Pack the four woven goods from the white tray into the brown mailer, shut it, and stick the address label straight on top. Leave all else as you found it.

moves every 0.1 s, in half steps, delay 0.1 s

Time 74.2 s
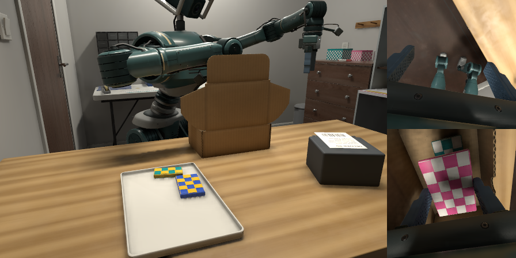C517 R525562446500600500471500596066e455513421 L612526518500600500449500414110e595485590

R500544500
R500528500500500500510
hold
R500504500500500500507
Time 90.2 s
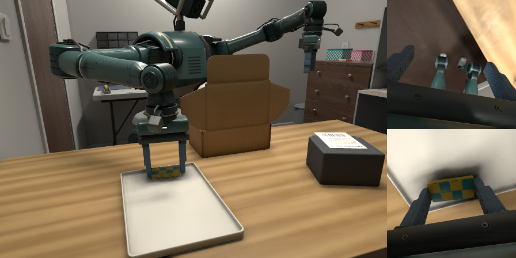C517 R482569397500600500402500482067e418507435 L612526518500600500449500414110e595485590

R458428529500498500500e459502531
R454434552500494500500e453500540
R459444574500490500500
R471454590501486502500
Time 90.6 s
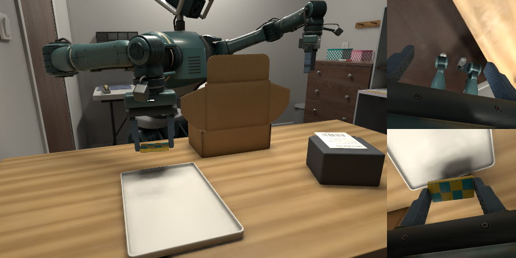C517 R474555405501600499402500479067e408507444 L612526518500600500449500414110e595485590

R486462596501484502500
R516472593502484500500
R547480586502488500500
R576490568502492500500
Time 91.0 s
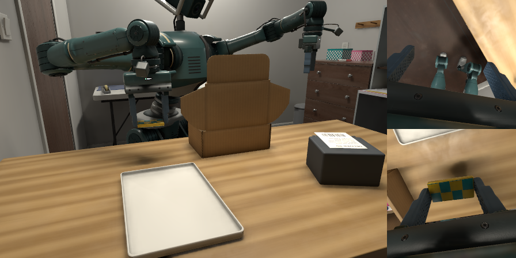C517 R474547425500600499405500468067e406507446 L612526518500600500449500414110e595485590

R592498552
R601502542
R602504538
R602504536
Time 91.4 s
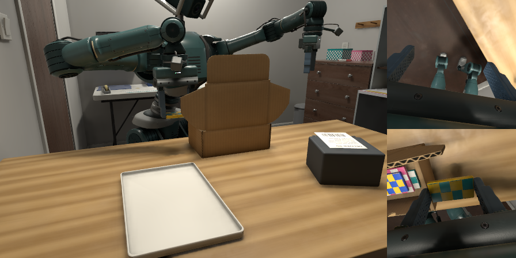C517 R494546435499600500406499466067e424508431 L612526518500600500449500414110e595485590

R600506535
R598506535e611504462 Le500500500
R593504533
R574500527
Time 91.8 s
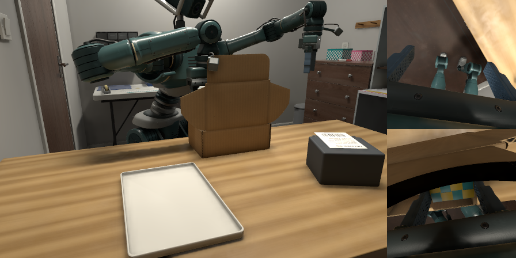C517 R515548442499600500406499466067e448509422 L612526518500600500449500414110e595485590

R549502518
R525502508
hold
R500500500
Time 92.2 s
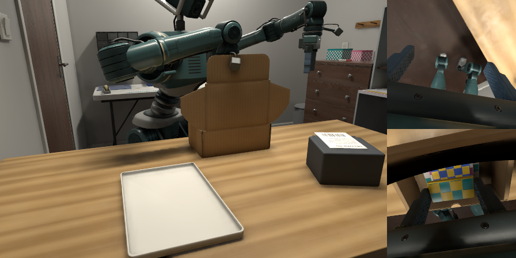C517 R525548446500600500406500466067e456510421 L612526518500600500449500414110e595485590

R500500500
R500502500
R500518500500504500500
R500538498500508500500
R502556499502508500500
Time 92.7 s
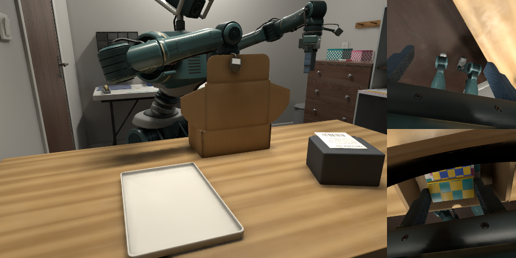C517 R525551446500600500405500468067e456511421 L612526518500600500449500414110e595485590

R500566500
R500554500500502500500
R500536500498500500510
R500516500
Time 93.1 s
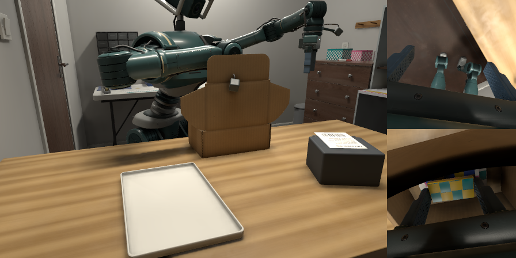C517 R525562445500600500404500471068e455514421 L612526518500600500449500414110e595485590

hold
R500500500
hold
hold
R500482500
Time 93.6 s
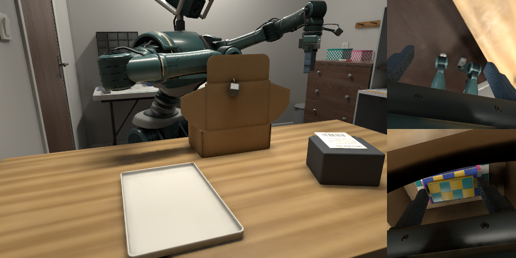C517 R525564445500600499404500471077e455514421 L612526518500600500449500414110e595485590

R500460502500500500495
R500434502
R497420505500500500477
R490422514
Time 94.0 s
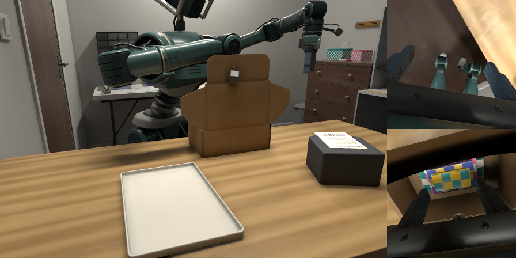C517 R524551446500600500404500471063e456511421 L612526518500600500449500414110e595485590

R484436525502500500473
R480456530
R481470528500500500483
R484482523
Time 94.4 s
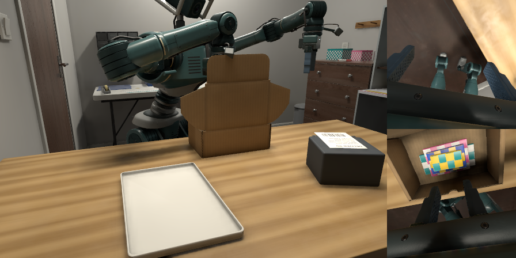C517 R521541452500600500404500471028e456508421 L612526518500600500449500414110e595485590

R488488516
hold
hold
hold
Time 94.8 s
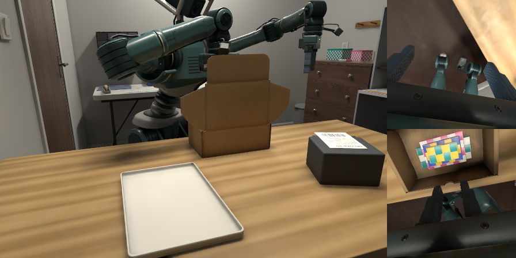C517 R519539454500600500404500471028e456507421 L612526518500600500449500414110e595485590

hold
hold
R502500500e498494500
hold
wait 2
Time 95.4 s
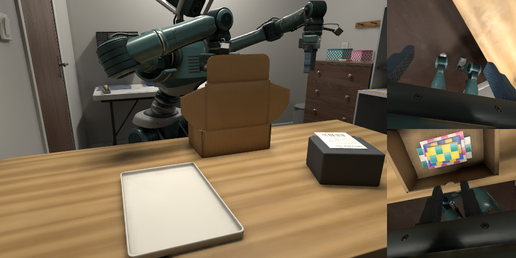C517 R519539454500600500404500471028e456507421 L612526518500600500448500414110e595484590

hold
B499500499
B499503494
B500507484
B500512472
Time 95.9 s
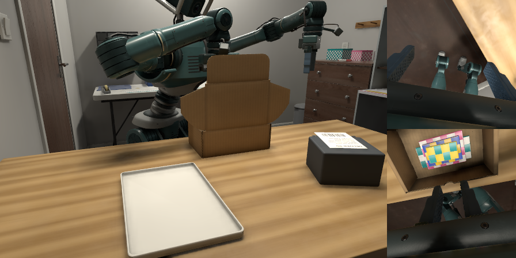C517 R518539454500600500404500472028e454507423 L612526517500600500447500415110e596484589

B500516460
R500500502 B500520450
B500524441
B500527435
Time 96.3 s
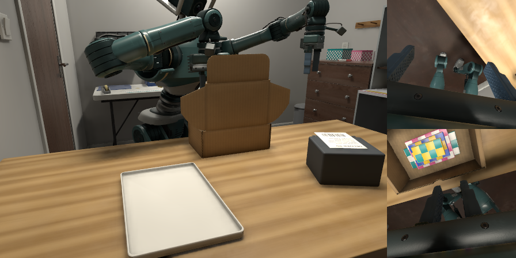C517 R509539456500600500401500485028e440507435 L610526507500600500437500422110e604484579

B500529429
B500531424
B500532422
B501532422
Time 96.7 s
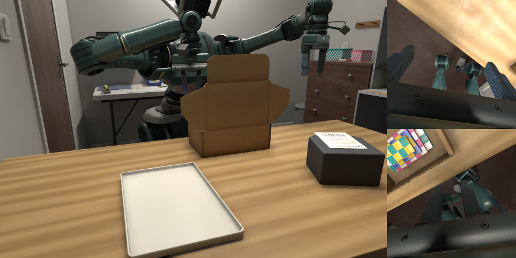C517 R494539464500600500400500506028e422507458 L604526491500600500422500438110e614484563

B501531423
B500530427
B500528431
B500525439
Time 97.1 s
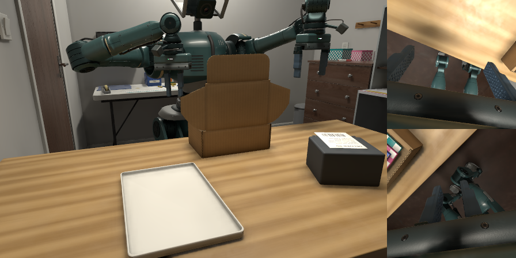C517 R481539474500600500404500529028e409507485 L594526477500600500410500457110e620484544

B500522446
B500518456
B500513467
B500509479
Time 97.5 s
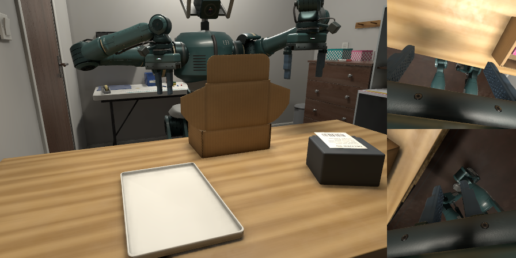C517 R474539483500600500410500543028e405507502 L586526468500600500404500471110e622484532

B500504490
hold
hold
hold
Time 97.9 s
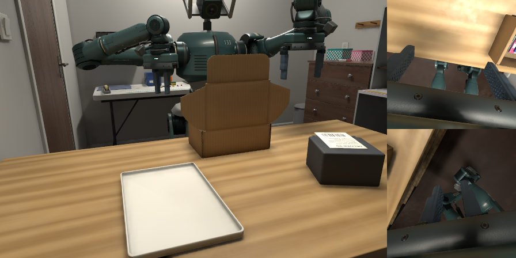C517 R473539484500600500411500545028e404507504 L584526466500600500403500474110e622484530

hold
R502496490500504498500 L496500499501494502496
R503492478503508497500 L493500496504486507488
R507488465503512497500 L489502493506476510500
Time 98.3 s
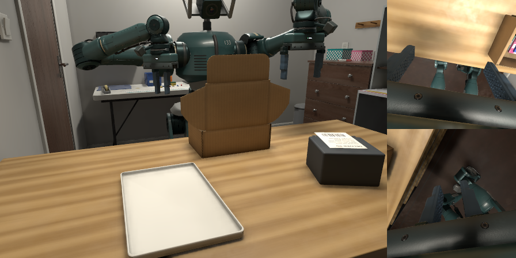C517 R473539483501600500412501547028e405507504 L583526466499600501404499471101e621485530

R509484457505516495500 L488502491507470512491
R510482453506518493500 L486502490507466514500
R508482451504518493500 L485500492509466515491
R509482449503518495500 L484500492508466516500
